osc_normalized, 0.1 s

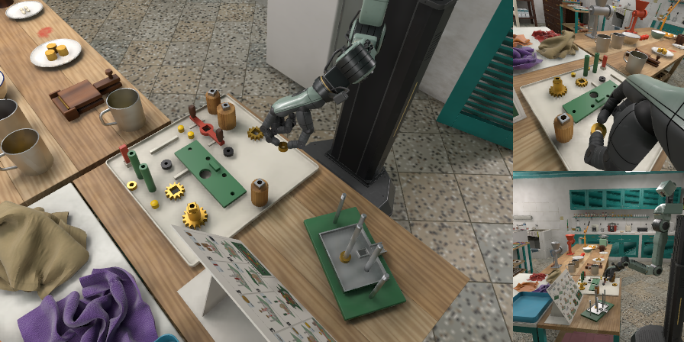R 541 111 146, 38 21 -90, 51 -86 1, 9, tips 23 36 129, 24 74 131, 8 54 75, -13 52 68. Base. Camera 991 523 823, -41 -46 -79, -75 66 0

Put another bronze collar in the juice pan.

[0.012, 0.179, 0.030, 0.001, -0.003, -0.033, 1.00, 0.000, 0.000, 0.000, 0.000, 0.000, 0.000, 0.000, 0.000, 0.000, 0.000, 0.000, 0.000, 0.000, 0.000, 0.000]
